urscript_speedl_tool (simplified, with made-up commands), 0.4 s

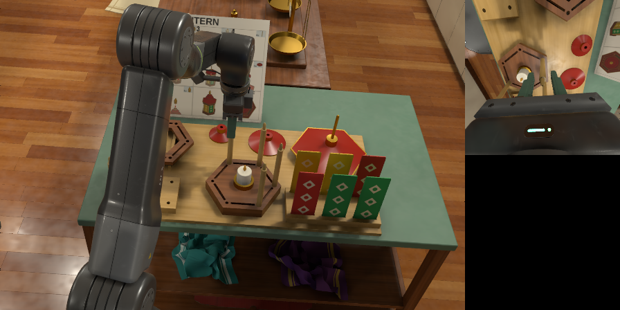R 48 870 963, 0 100 0, 4 0 100, 34. Base. Camera 1039, 4 71 71, 100 -6 0

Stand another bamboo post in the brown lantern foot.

speedl(in_tool([0.034, -0.002, -0.115, 0.00, 0.00, 0.00]), a=5)
rq_move(176)
set_base([0.000, 0.000, 0.000])
